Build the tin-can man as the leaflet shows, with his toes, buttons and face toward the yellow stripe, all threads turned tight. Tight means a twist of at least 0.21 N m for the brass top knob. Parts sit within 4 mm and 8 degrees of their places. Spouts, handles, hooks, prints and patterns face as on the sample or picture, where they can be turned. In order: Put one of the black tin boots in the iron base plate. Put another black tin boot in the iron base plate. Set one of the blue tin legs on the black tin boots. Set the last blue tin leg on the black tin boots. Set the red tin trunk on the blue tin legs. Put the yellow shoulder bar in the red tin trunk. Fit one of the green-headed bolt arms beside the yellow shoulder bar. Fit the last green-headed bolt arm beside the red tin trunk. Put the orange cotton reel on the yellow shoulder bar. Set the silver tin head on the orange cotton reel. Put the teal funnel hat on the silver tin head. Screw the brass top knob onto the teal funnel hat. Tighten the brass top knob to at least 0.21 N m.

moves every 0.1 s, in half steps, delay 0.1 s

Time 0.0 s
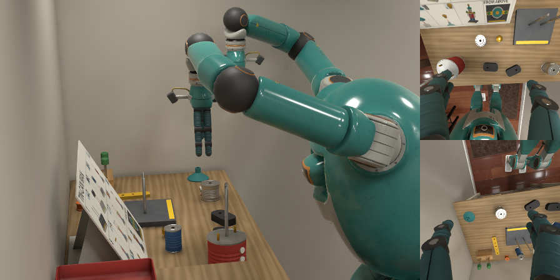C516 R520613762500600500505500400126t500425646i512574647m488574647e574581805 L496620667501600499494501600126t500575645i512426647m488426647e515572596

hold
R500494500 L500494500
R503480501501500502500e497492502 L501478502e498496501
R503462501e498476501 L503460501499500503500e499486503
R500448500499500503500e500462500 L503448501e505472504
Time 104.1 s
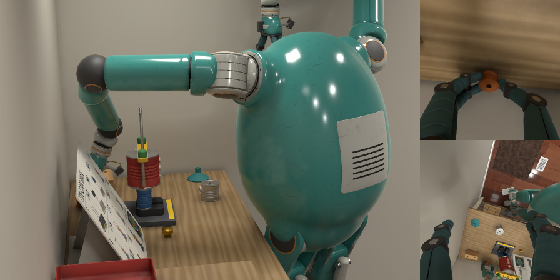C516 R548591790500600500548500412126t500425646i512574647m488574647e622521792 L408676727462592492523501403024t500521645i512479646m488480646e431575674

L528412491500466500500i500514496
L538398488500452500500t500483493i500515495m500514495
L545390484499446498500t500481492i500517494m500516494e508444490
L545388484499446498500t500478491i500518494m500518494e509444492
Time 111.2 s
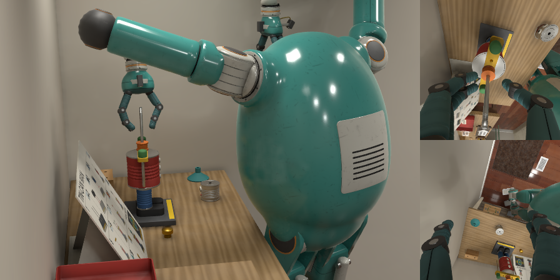C516 R549591790500600500548500412126t500425646i512574647m488574647e622521792 L453619720507596472596501526041t500530645i512471646m488471646e436547665

L499488576516520501500
L509494562516518501500
L525502544516518501500
L540508526517520500500
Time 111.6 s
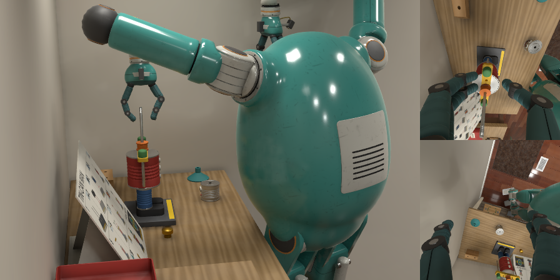C516 R549591790500600500548500412126t500425646i512574647m488574647e622521792 L454618733503598481599500514041t500530645i512471646m488471646e437546672

L556518508517520500500
L570524493517520500500
L575526485514518500500
L571526483514516500500e501496497
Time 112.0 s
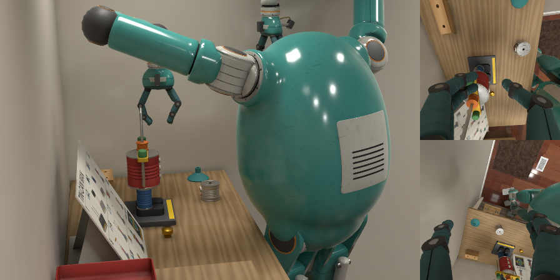C516 R549591790500600500548500412126t500425646i512574647m488574647e622521792 L469623734500600494600500497041t500530645i512471646m488471646e436547672

L553522485512512499500
L536514490507508500500
L517506496502504499500
hold
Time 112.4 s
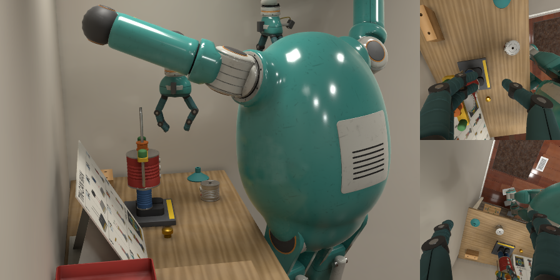C516 R549591790500600500548500412126t500425646i512574647m488574647e622521792 L477626732500600500600500491041t500530645i512471646m488471646e436547673

L500500500
hold
B500499501
B497496511
B491491527
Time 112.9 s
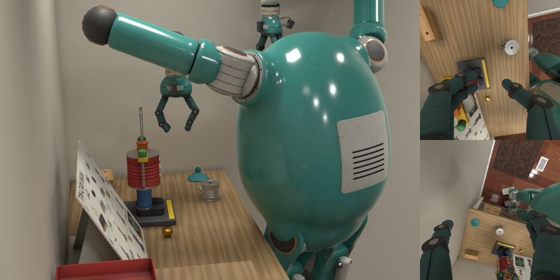C516 R548591790500600500549500413126t500425646i512574647m488574647e621521793 L477626731500600500600500492041t500530645i512471646m488471646e438547672

B485485544
B482480556
B481478561
B482480557
